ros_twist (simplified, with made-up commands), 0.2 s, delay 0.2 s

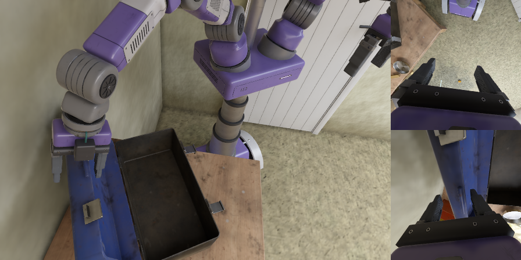R 358 -720 306, 11 -35 -93, 8 94 -34, 67. L 429 -18 445, 0 0 -100, 0 100 0, 94. Camera 679 -651 775, -54 34 -77, 45 89 8

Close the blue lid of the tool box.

right_twist: {linear: {x: 0.002, y: 0.027, z: -0.045}, angular: {x: 0.00, y: 0.00, z: 0.00}}
right_gripper: {position: 0.067}
left_twist: {linear: {x: 0.000, y: 0.000, z: 0.000}, angular: {x: 0.00, y: 0.00, z: 0.00}}
left_gripper: {position: 0.094}
